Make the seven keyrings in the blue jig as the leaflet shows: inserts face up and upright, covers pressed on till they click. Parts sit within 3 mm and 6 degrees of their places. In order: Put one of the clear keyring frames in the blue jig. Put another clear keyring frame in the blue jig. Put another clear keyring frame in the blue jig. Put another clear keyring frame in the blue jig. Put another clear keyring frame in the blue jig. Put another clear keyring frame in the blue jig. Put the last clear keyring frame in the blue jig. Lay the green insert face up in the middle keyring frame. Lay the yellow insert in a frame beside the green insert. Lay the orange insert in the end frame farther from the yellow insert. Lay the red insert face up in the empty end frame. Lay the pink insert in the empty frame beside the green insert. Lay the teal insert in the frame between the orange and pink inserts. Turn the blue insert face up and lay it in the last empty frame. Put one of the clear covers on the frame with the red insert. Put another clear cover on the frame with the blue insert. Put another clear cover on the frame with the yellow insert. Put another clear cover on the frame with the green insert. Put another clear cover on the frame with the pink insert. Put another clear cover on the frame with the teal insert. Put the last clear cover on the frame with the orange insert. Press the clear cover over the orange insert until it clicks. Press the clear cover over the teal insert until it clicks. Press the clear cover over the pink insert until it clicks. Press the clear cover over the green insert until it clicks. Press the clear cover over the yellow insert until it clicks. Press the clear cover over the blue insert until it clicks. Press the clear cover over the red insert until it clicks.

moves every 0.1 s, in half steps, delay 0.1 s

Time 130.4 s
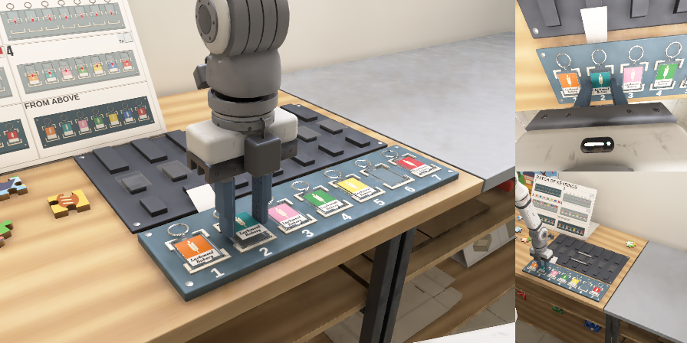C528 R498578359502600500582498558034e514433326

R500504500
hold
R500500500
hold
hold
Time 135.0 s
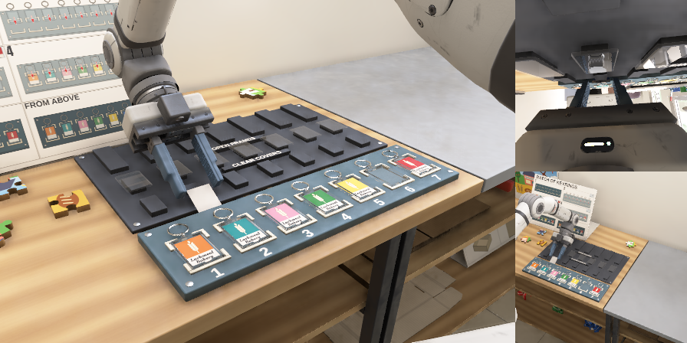C528 R483578380546561436582500558044e493483356

R504506494
R503504497
R501502497
hold
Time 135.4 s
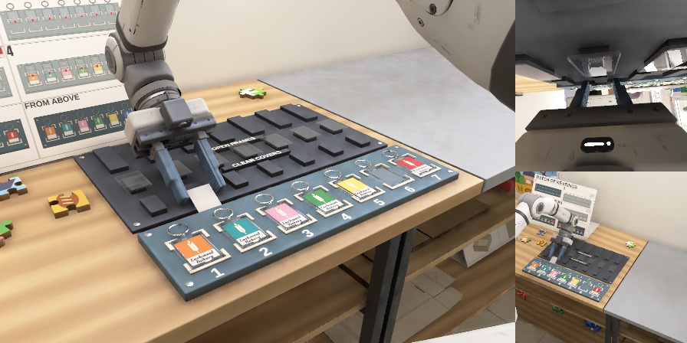C528 R484580378546561436582500558044e493482356

hold
hold
R500500500500500500489
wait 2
R502498499
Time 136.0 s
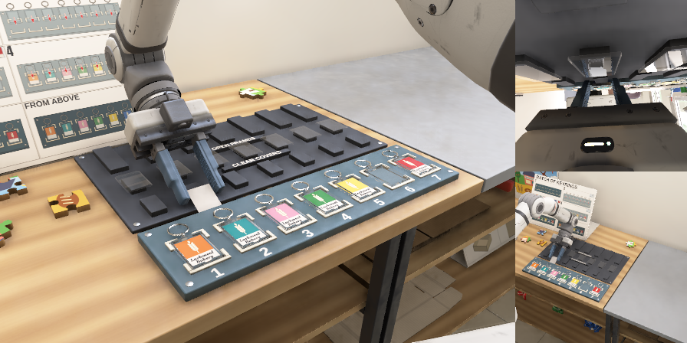C528 R484580378546561435582500558034e493482356

hold
hold
hold
R499494503
R498486505501500502500
